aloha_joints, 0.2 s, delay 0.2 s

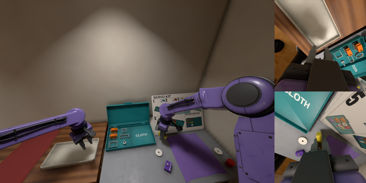R joints 146 18 5 105 -14 -50 -13, 495 -292 875, 1 0 -100, 64 -77 1, 15. L joints 122 37 53 98 -41 -85 113, 520 180 912, 0 0 -100, 63 -77 0, 29. Torso joints 683. Base. Camera 139 -23 1427, 85 -21 -47, -24 -97 0
[2.133, 0.650, 0.920, 1.709, -0.722, -1.490, 1.965, 0.31, 2.546, 0.321, 0.081, 1.840, -0.240, -0.875, -0.226, 0.16, 0.683, 0.000, 0.000, 0.000]

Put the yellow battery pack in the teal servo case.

[2.133, 0.650, 0.920, 1.710, -0.723, -1.490, 1.965, 0.31, 2.463, 0.198, 0.320, 1.682, -0.178, -1.044, -0.304, 0.00, 0.683, 0.000, 0.000, 0.000]
